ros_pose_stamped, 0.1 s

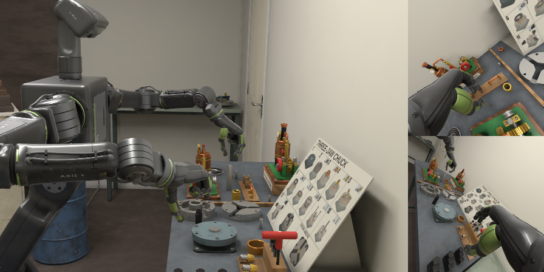R 363 -335 201, 28 30 -91, 61 68 41, 66, tips 15 6 124, 24 87 125, 7 87 125, -10 40 66, -21 39 59. L 505 310 156, -2 -1 -100, -100 1 2, 22, tips 15 -28 124, 23 -65 125, 6 -66 126, -10 -40 66, -22 -40 58. Base. Camera 354 -1243 546, 3 98 -21, 100 -3 3
right_pose: {position: {x: 0.3629, y: -0.3351, z: 0.2015}, orientation: {x: 0.350, y: 0.913, z: 0.196, w: 0.077}}
right_gripper: {position: 0.0663}
right_thumb: {thumb_x: 0.0150, thumb_y: 0.0059, thumb_z: 0.1243}
right_index: {index_x: 0.0240, index_y: 0.0871, index_z: 0.1252}
right_middle: {middle_x: 0.0068, middle_y: 0.0873, middle_z: 0.1250}
right_ring: {ring_x: -0.0099, ring_y: 0.0404, ring_z: 0.0656}
right_little: {little_x: -0.0212, little_y: 0.0393, little_z: 0.0595}
left_pose: {position: {x: 0.5046, y: 0.3100, z: 0.1556}, orientation: {x: 0.702, y: -0.712, z: -0.005, w: 0.011}}
left_gripper: {position: 0.0218}
left_thumb: {thumb_x: 0.0149, thumb_y: -0.0285, thumb_z: 0.1241}
left_index: {index_x: 0.0233, index_y: -0.0650, index_z: 0.1250}
left_middle: {middle_x: 0.0063, middle_y: -0.0656, middle_z: 0.1257}
left_ring: {ring_x: -0.0101, ring_y: -0.0402, ring_z: 0.0660}
left_little: {little_x: -0.0221, little_y: -0.0401, little_z: 0.0585}
base: {forward: 0.0000, left: 0.0000, turn_left: 0.000}

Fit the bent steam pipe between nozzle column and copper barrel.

right_pose: {position: {x: 0.3629, y: -0.3352, z: 0.2011}, orientation: {x: 0.350, y: 0.913, z: 0.196, w: 0.076}}
right_gripper: {position: 0.0662}
right_thumb: {thumb_x: 0.0150, thumb_y: 0.0062, thumb_z: 0.1243}
right_index: {index_x: 0.0240, index_y: 0.0879, index_z: 0.1251}
right_middle: {middle_x: 0.0068, middle_y: 0.0875, middle_z: 0.1251}
right_ring: {ring_x: -0.0100, ring_y: 0.0404, ring_z: 0.0658}
right_little: {little_x: -0.0216, little_y: 0.0392, little_z: 0.0589}
left_pose: {position: {x: 0.5412, y: 0.2880, z: 0.1276}, orientation: {x: 0.702, y: -0.712, z: 0.000, w: 0.005}}
left_gripper: {position: 0.0219}
left_thumb: {thumb_x: 0.0149, thumb_y: -0.0291, thumb_z: 0.1244}
left_index: {index_x: 0.0233, index_y: -0.0652, index_z: 0.1250}
left_ring: {ring_x: -0.0101, ring_y: -0.0403, ring_z: 0.0661}
left_little: {little_x: -0.0210, little_y: -0.0391, little_z: 0.0592}
base: {forward: -0.0001, left: 0.0002, turn_left: 0.000}
